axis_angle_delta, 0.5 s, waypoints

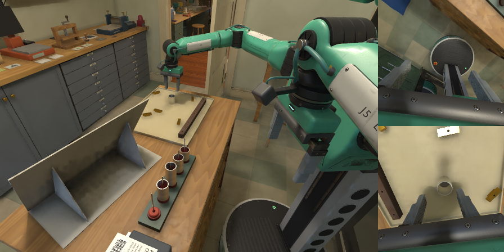R 559 -533 107, -1 1 -100, 91 -42 -1, 57. L 332 207 330, 0 0 -100, 0 -100 0, 110. Base. Camera 556 487 614, -8 -80 -60, -100 7 3

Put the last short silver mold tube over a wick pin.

right position: 0.4 -1.1 -2.8; rotation: -0.83 -0.55 0.11 0.5
left position: 0.0 0.0 0.0
base: 0.0 0.0 0.0
